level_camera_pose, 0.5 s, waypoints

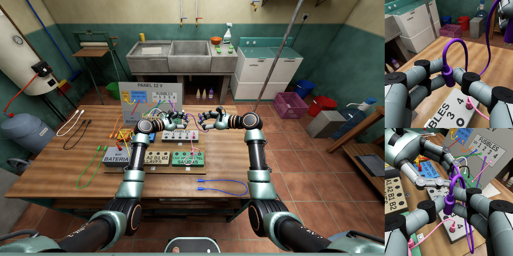R 45 485 487, -80 39 46, 44 -13 89, 5, tips 0 -12 145, 12 9 146, -12 11 147. L -35 524 535, 74 32 59, 55 21 -81, 6, tips 0 12 145, 12 -11 146, -12 -11 147. Base. Head 0 48. Camera 746, 0 74 67, 100 0 0
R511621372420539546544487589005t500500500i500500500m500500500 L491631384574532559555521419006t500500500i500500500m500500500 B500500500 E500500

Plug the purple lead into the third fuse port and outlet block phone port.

R512634371420540546545487589000t500517491i500488495m500484493 L490652383573532560556521420000t500483491i500513495m500515494 B499500500
